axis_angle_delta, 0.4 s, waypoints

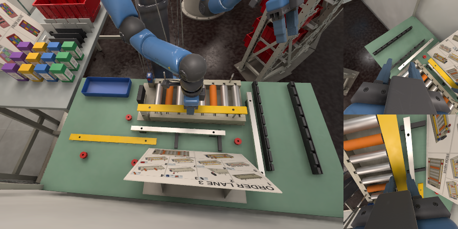R 541 1 172, 2 1 -100, 94 -34 1, 31. L 467 357 350, 61 22 -77, 34 -94 0, 47. Base. Camera 816 -119 730, -43 7 -90, 27 96 -6

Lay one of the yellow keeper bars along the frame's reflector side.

right position: -0.6 3.9 -2.6; rotation: -0.46 0.77 -0.44 1.1; gripper: 2.1
left position: 0.0 0.0 -0.1; rotation: -0.91 -0.09 -0.40 0.1
base: 0.0 0.0 0.0
